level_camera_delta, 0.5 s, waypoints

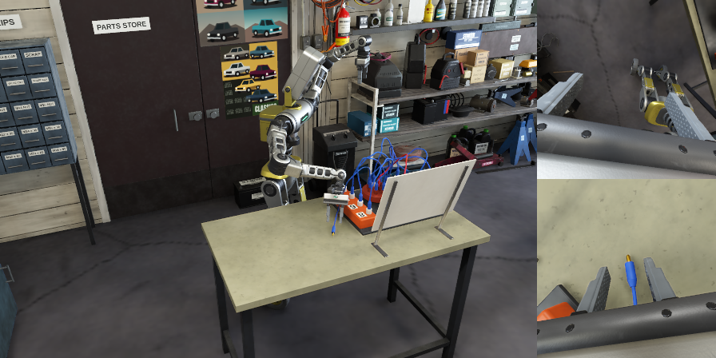R 264 1085 1700, -12 86 -50, -97 0 24, 46. L 512 629 2465, 0 100 0, -42 0 -91, 110. Base. Camera 1151, -2 45 89, 100 4 0

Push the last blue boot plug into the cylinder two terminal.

R499532500502501500479 L500500500
